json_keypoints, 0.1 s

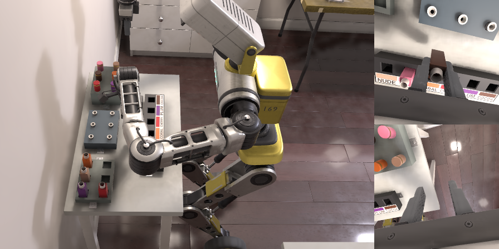R 424 -343 205, 0 0 -100, 0 -100 0, 40. L 393 48 105, 0 0 -100, 0 -100 0, 23. Base. Camera 301 938 1153, -8 -64 -76, -100 3 8
{"right": {"points": [423.8, -342.5, 324.6, 423.7, -312.5, 204.5, 423.7, -372.8, 204.6]}, "left": {"points": [393.0, 47.8, 224.7, 393.1, 26.8, 104.6, 393.2, 69.8, 104.8]}, "base": [0.0, 0.0, 0.000]}

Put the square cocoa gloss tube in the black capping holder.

{"right": {"points": [423.5, -342.3, 324.7, 423.6, -312.4, 204.7, 423.6, -372.7, 204.8]}, "left": {"points": [369.5, -11.8, 227.3, 369.4, -30.9, 107.3, 369.4, 7.2, 107.3]}}
